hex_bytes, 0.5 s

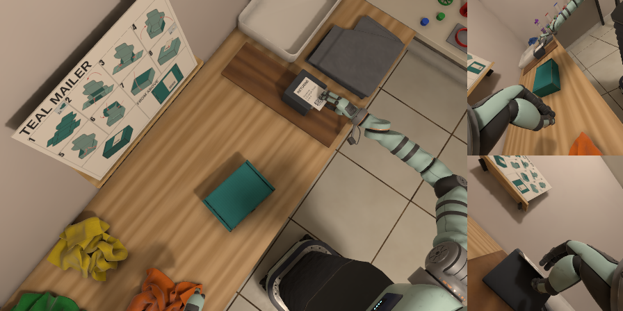R 328 1111 444, -62 62 49, -49 -79 38, 26, tips 13 20 105, 18 59 106, 4 59 105. L -93 1005 -196, 0 100 0, -28 0 -96, 0, tips 12 -34 105, 19 -41 105, 3 -41 105. Base. Camera 1197, 0 98 22, 100 0 0

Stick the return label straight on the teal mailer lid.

8088057F8800800800D0C80184E8007F67AD8068007C080078A61982C8A5848855FFF800800800800800800800800800800800800
